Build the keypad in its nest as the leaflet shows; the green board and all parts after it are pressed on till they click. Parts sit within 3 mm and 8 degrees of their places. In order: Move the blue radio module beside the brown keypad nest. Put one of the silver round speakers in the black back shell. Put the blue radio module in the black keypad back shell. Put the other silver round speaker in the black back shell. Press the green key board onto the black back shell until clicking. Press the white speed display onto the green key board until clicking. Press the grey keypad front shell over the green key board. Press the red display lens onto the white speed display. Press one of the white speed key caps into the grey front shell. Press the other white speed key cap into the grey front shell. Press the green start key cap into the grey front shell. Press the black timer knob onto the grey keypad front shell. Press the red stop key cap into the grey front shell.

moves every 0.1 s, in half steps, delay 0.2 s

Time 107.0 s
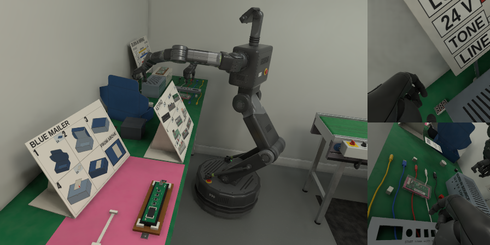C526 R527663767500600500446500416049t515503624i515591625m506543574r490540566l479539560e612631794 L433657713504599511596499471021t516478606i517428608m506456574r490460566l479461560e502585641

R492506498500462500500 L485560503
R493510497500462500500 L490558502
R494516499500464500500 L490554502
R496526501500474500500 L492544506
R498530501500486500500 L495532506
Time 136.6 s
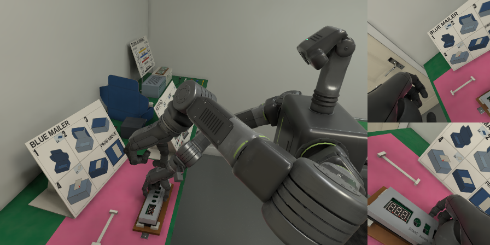C526 R487672439500600500401500515034t516513624i515579625m506545563r490543556l478542551e546634507 L484601386500600499599500483017t517475607i517431607m506456574r490460566l479461560e543557312

hold
hold
hold
R502502502
R502494502
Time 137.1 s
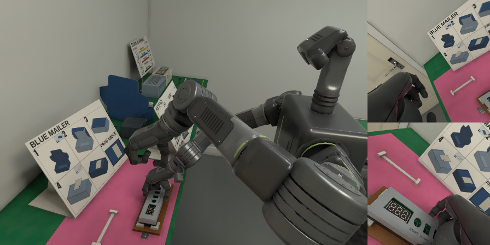C526 R487672439500600500401500515034t515513624i515579625m506545563r490543556l478542551e546634507 L484601386500600499599500483017t517475607i517431607m506456574r490460566l479461560e543557312

R502490502e494490501
R502486502
R502486502
hold
hold
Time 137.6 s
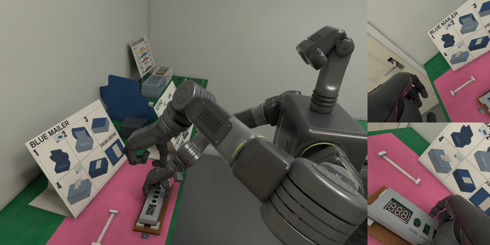C526 R487671439501600500401501515034t515513624i515579625m506545563r490543556l478542551e545633508 L483601387500600499599500483017t517475607i517431607m506456574r490460566l479461560e543557312

hold
R500496502496500501500
R499496504492500501500
hold
hold
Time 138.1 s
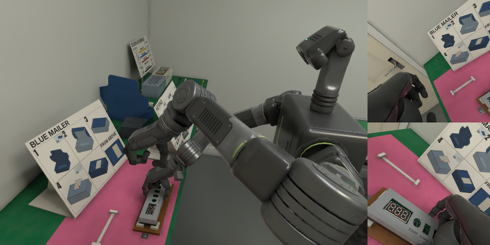C526 R487670439500600497401501515034t516513624i515579625m506545563r490543556l478542551e545633509 L484601387500600499599500483017t517475607i517431607m506456574r490460566l479461560e543557312

hold
R500496502496498501500
R500496502494498501500
hold
hold
Rt500528495i503473494
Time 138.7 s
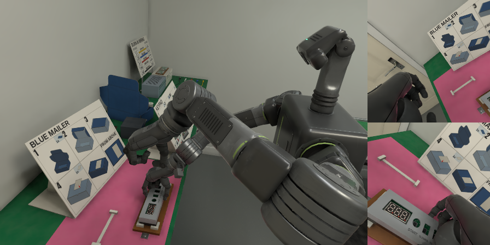C526 R487670439500600494401501514034t516512624i515579625m506545563r490543556l478542551e546633510 L484601387500600499599500483017t517475607i517431607m506456574r490460566l479461560e543557312

hold
hold
R502498502496500503500
R502498502494498503500i504474494
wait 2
Rt500530494i503473494
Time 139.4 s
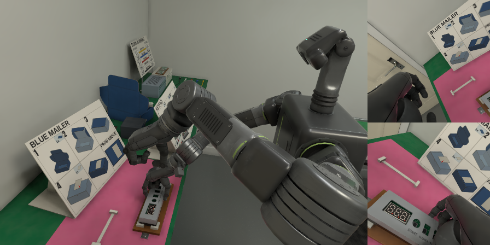C526 R487671439499600492401500513034t516512625i515579625m506545563r490543556l478542551e547634511 L484601387500600499599500483017t517475607i517431607m506456574r490460566l479461560e543557312

hold
hold
R503498504496498501500
R501498506494498499500
R501504506
R500506502
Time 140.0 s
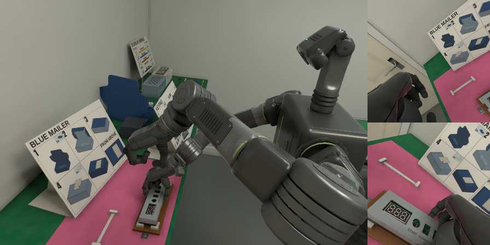C526 R487671439499599490401501513034t516512625i515579625m506545563r490543556l478542551e548634512 L484601386500600499599500483017t517475607i517431607m506456574r490460566l479461560e543557312

R502506502t500529494
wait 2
R500500502
R500502500
R500504500
hold
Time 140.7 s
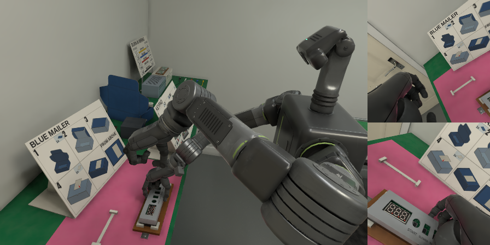C526 R487672439500599489401501513034t516512624i515578625m506545563r490543556l478542551e548635512 L484601387500600499599500483017t517475607i517431607m506456574r490460566l479461560e543557312

R500504502t499528494i504474494
R500504502500500500500
hold
hold
R502506502
R502508502
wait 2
R502510502
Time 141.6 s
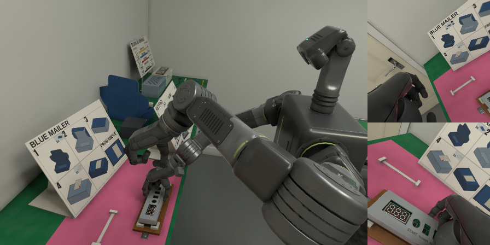C526 R487672439499599489401500514035t515512624i515578625m506545563r490543556l478542551e549635512 L484601387500600499599500483017t517475607i517431607m506456574r490460566l479461560e543557312

hold
R502512502
hold
hold
R502514502
R504516501
hold
R504516501t499530495i503473494
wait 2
R504506501
R507496503
R504492501t499531493i503472493
R502488502i503471493
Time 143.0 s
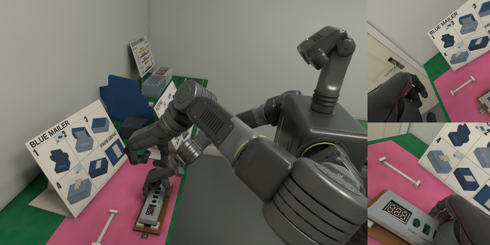C526 R487672439499599489401501513034t515513624i515579625m506545563r490543556l478542551e549635512 L484601386500600499599500483017t517475607i517431607m506456574r490460566l479461560e543557312

hold
Ri504470493
Rt500530494
hold
Rt500528494i504472493
hold
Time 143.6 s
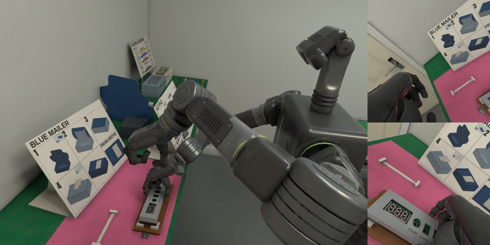C526 R487671439499599489401501514034t515513624i516579625m506545563r490543556l478542551e548635512 L484601387500600499599500483017t517475607i517431607m506456574r490460566l479461560e543557312

Rt499527495i503474494
R504494499
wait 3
R502496500
R502496500502498500500
Rt500528494i504472493
hold
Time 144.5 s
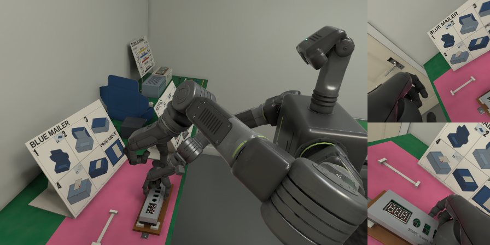C526 R487670439499599490401501513034t515513624i515579625m506545563r490543556l478542551e548635511 L484601387500600499599500483017t517475607i517431607m506456574r490460566l479461560e543557312

hold
R502498500t500530494i503471493
R502500500502498500500
R502502502
R502502502
R502502502
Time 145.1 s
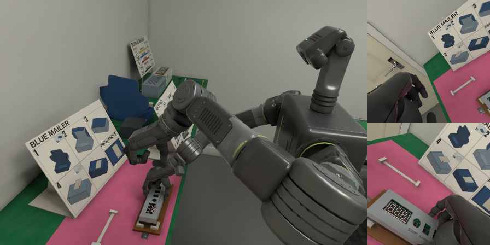C526 R487671439500600491401501513034t515513624i515579625m506545563r490543556l478542551e548634511 L484601387500600499599500483017t517475607i517431607m506456574r490460566l479461560e543557312

hold
hold
Rt499529494i503472493
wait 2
R503500504
R505502503
R504504501
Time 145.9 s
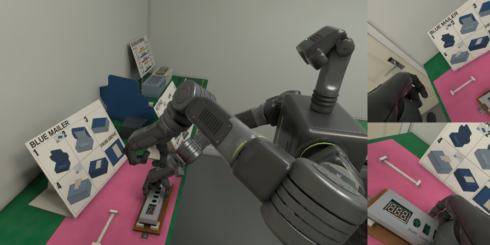C526 R487672439500600491401501513034t515513624i515579625m506545563r490543556l478542551e548635511 L484601386500600499599500483017t517475607i517431607m506456574r490460566l479461560e543557312

hold
hold
R502502502
hold
hold
R502504502
hold
R504506501
hold
hold
R502508502
R502510502
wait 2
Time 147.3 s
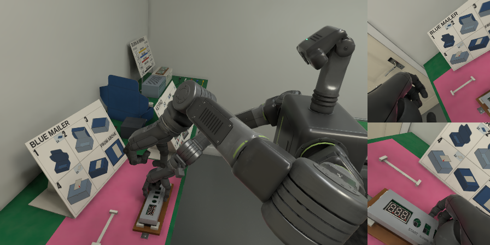C526 R487672439499600491401500513034t515513624i514579625m506545563r490543556l478542551e548635511 L484601387500600499599500483017t517475607i517431607m506456574r490460566l479461560e543557312

hold
R504512501
R504514501
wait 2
R502508502t500515498i502485498
R502504502t500499500i500499500e496494503
R502502502i500501500
R500498502t500498500i500501500
R503488504t500499500i500502500
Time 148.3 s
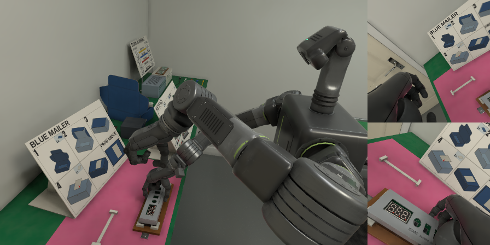C526 R487672439499600491401501513036t515511624i514581625m506545563r490543556l478542551e548634511 L484601387500600499599500483017t517475607i517431607m506456574r490460566l479461560e543557312

R503474504t500498500i500502500
R503460508t500493500i500508500m500499504r500498503l501498502
R506448515500496500500t500494500i501506500m500500506r500497504l500499503
R516440538502488500500t500496500m500500506r500499505l501498505
R529436559504482499500t501500500m500500506r500499503l500499504
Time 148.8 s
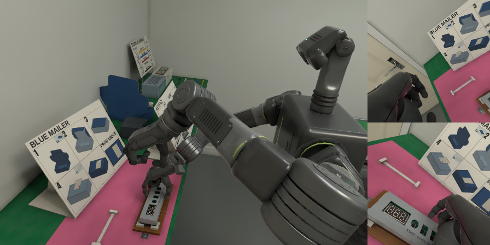C526 R488667440500600491401501512044t515506624i514587625m506544565r490542558l479541552e547632513 L484601387500600499599500483017t517475607i517431607m506456574r490460566l479461560e543557312

R537438575504478501500t500501500m500499505r500500502
R540440579504476501500r500500502l500500502e532458584
R538442579504476499500m500500502r500500502e538454583
R534438580504478499500r500500502l500500502
R534438580504482499500r500500502
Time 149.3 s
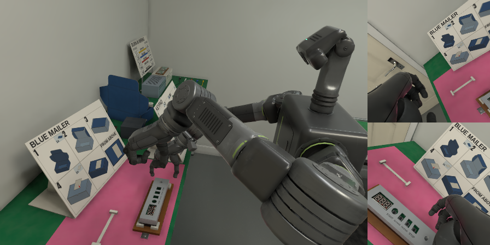C526 R496651457500600495400500493046t515505624i515589625m506543573r490541563l478540557e554623531 L484601387500600499599500483017t517475607i517431607m506456574r490460566l479461560e543557312

R536440580504484499500r500500502
R540438579504486499500r500500502l501499501 L502498502
R544438581504488499500
R544440581502488500500
R541448577502490500500
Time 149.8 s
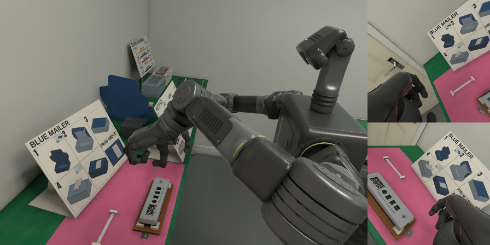C526 R505637475500600498402500481046t515505624i515589625m506544574r490540566l479539559e568612548 L484601387500600499599500483017t517475607i517431607m506456574r490460566l479461560e543557312

R533456564502490500500
R525464547502492500500
R514478526
hold
hold
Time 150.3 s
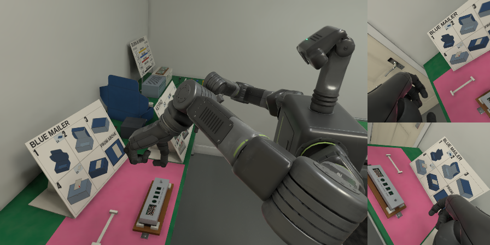C526 R514626491500600500404500473046t515505624i515589625m506544574r490540566l479539560e583604557 L484601387500600499599500483017t517475607i517431607m506456574r490460566l479461560e543557312

hold
hold
hold
R500500500
hold
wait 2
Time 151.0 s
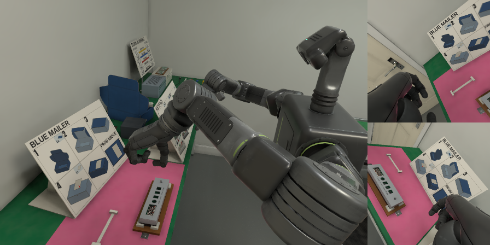C526 R513626491501600500404501473046t515505624i515589625m506544574r490540566l479539560e583604557 L484601387500600499599500483017t517475607i517431607m506456574r490460566l479461560e543557312

B501498498
B505494492
B510486482
B516479472
B522471463
B527464455
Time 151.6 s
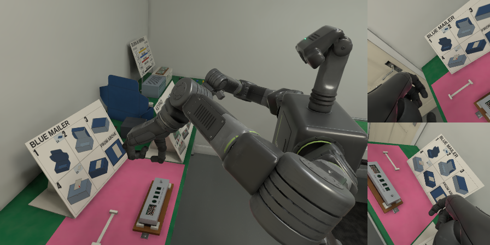C526 R514625499500600501403500477046t515505624i515589625m506544574r490540566l479539560e586604563 L480601396500600500598500479017t517475607i517431607m506456574r490460566l479461560e536557320

B530457447
B533452440
B536448435
B539444431
B541440427
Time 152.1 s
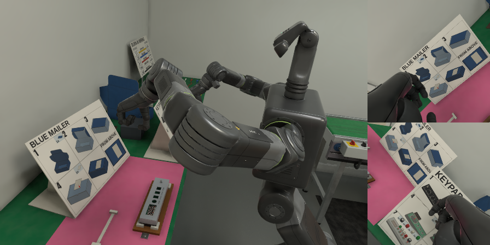C526 R520626546501600500400501499046t515505624i515589625m506544574r490540566l479539560e602604589 L465601453500600499591500458017t517475607i517431607m506456574r490460566l479461560e506557360

B541439424
B541439424
B541440426
B540441428
B538443430
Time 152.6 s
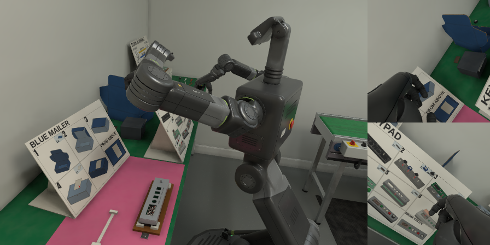C526 R539626595501600500403501523046t515505624i515589625m506544574r490540566l479539560e632604619 L463601518500600499578499438017t517475607i517431607m506456574r490460566l479461560e479557423

B536447434
B534452440
B531457446
B526464454
B521471463
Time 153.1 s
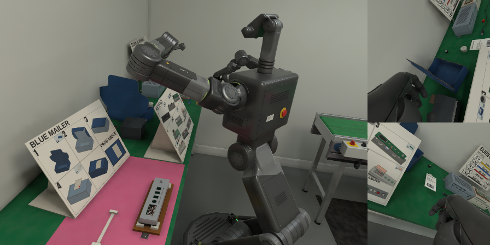C526 R570626638500600499411500545046t515505624i515589625m506544574r490540566l479539560e663604637 L477601581500600499561499421017t517475607i517431607m506456574r490460566l479461560e470557481

B516478471
R498496493 B511486482
B505493491
hold
hold
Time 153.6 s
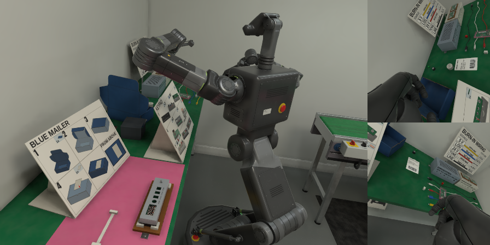C526 R581626649500600499415501552046t515505624i515589625m506544574r490540566l479539560e676604642 L485601599499600499555499416017t517475607i517431607m506456574r490460566l479461560e470557504

hold
hold
hold
Li500500501
Lt501504506i499494509
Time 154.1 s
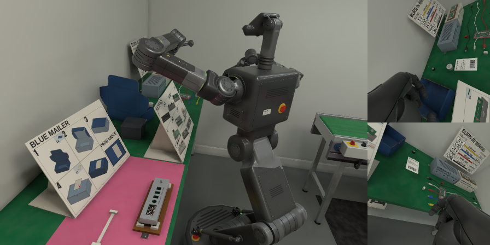C526 R581626648500600500415501552046t515505624i515589625m506544574r490540566l479539560e676604642 L485601599500600499555500416017t517475607i517431607m506456574r490460566l479461560e470557504

Lt501516515i497481516
Lt500528517i498470515
Lt501529510i500475507
Lt499521502
Lt498509499i501494499
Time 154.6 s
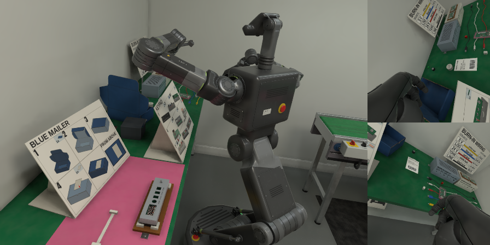C526 R581626648500600500415501552046t515505624i515589625m506544574r490540566l479539560e676604642 L485601599500600499555500416062t518505625i515399625m506456574r490460566l479461560e470557504

Lt497505499i500496499
hold
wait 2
R485508507500498500500t500505500i500494500 L475496483504490498500t500494501i500505501
R467518516500496500500t500511500i500488500 L448492466508478496500t500488502i500510502
R451526522500496500500t500512500i500487500 L419494451511468495500t500486501i500511501
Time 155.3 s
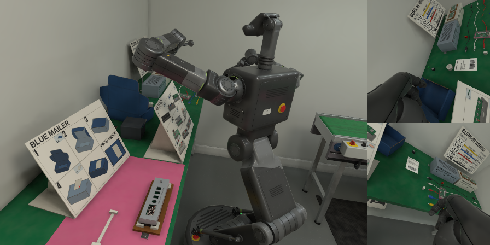C526 R580626649500600500414500552045t515506624i515587625m506544574r490540566l479539560e676605642 L484600598500600500556500417070t515511623i515396624m506456574r490460566l479461560e470558503

R444528525500496500500t500511500i500487500 L410496447512466494500i500513500
R443530529500494500500t500509500i500495500 L407496445512464494500t500494500i500512500
R447530531500494500500t500507500i500496500 L408492446512462494500i500512500e504534449
R448532532502494501500t500502500i500497500 L412492449512462494500t500498498i500512500e506530453
R448534532502496501500t500499500i500499500 L416494449512464494500t500492499i500505500e507528459
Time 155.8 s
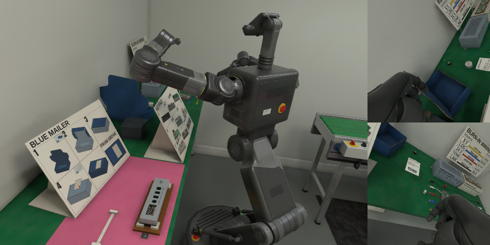C526 R569633655501600499412501548022t515521624i515573625m506544574r490540566l479539560e664610646 L464599588504599509576503435046t515496626i515414625m506456574r490460566l479461560e469568489

R447534531502494501500t501505499i501493499m500500499r500500499l500500499 L419500449512464494500t500489500i500504500
R445532530t501502500i500499500m500500501r499500500l500501500 L418510450512464494500t500489500
R447532531502496501500t501504499i500496499m500500501 L416532459511464495500t500498500i500507499
R450532531500496500500t500499501i499502501m500500501r500500501l500500501 L417552472511468495500t500501500i500501500
R451530532500494500500t500499500 L431576487508474496500t500501500
